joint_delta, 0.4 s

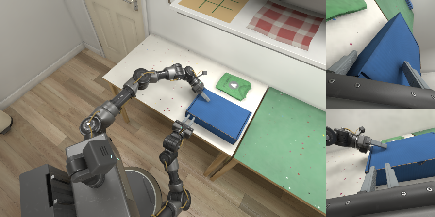R joints 44 -8 -65 104 34 -64 11, 578 169 113, 84 52 -19, 52 -85 0, 22. L joints 92 36 -108 47 -19 50 114, 778 284 62, 41 -77 -49, -54 -64 56, 107. Torso joints 533. Base. Camera 241 -224 1060, 20 47 -86, 91 -41 -1

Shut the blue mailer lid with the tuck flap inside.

R499499503498495501502500 L495495495494500498495499
